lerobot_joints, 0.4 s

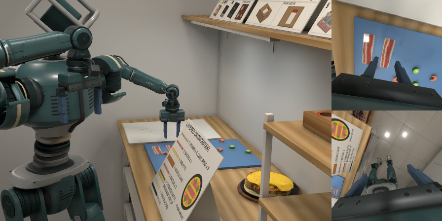R joints 127 43 -92 118 -55 97 -103, 323 -141 398, 0 0 -100, 0 -100 0, 110. L joints 88 138 -112 100 -93 67 -79, 37 634 82, -1 0 -100, 66 75 -1, 46. Torso joints 486. Base. Camera 1221 -893 711, -60 76 -25, 78 62 0
{"right_j1.pos": 127.3, "right_j2.pos": 43.1, "right_j3.pos": -92.0, "right_j4.pos": 118.4, "right_j5.pos": -54.7, "right_j6.pos": 97.3, "right_j7.pos": -102.8, "right_grip.pos": 100, "left_j1.pos": 88.2, "left_j2.pos": 137.7, "left_j3.pos": -112.2, "left_j4.pos": 100.0, "left_j5.pos": -93.4, "left_j6.pos": 67.2, "left_j7.pos": -78.8, "left_grip.pos": 42, "t1.pos": 485.7, "forward.pos": 0.0, "left.pos": 0.0, "turn_left.pos": 0.0}

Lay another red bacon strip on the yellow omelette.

{"right_j1.pos": 127.3, "right_j2.pos": 43.2, "right_j3.pos": -92.0, "right_j4.pos": 118.4, "right_j5.pos": -54.7, "right_j6.pos": 97.3, "right_j7.pos": -102.9, "right_grip.pos": 100, "left_j1.pos": 93.4, "left_j2.pos": 135.2, "left_j3.pos": -121.5, "left_j4.pos": 96.2, "left_j5.pos": -96.8, "left_j6.pos": 61.4, "left_j7.pos": -76.8, "left_grip.pos": 42, "t1.pos": 485.8, "forward.pos": -0.2, "left.pos": 0.1, "turn_left.pos": 0.0}
